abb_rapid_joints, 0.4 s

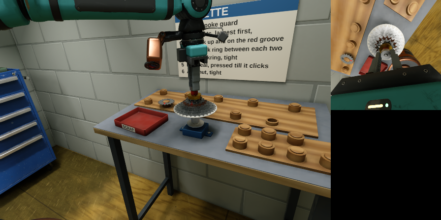R joints 0 9 86 0 85 -168, 750 0 171, 0 0 -100, -21 -98 0, 27. Base. Camera 473 -503 351, 30 86 -41, 93 -37 -10
MoveAbsJ [0.1,8.8,86.1,0.2,84.8,-168.2], vmax, fine, tool0;
g_MoveTo 26.7;
Set_base [0.0,0.0,0.0];

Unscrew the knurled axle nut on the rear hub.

MoveAbsJ [0.1,8.8,86.2,0.1,84.8,-147.4], vmax, fine, tool0;
g_MoveTo 41.7;
Set_base [-0.2,0.0,0.0];
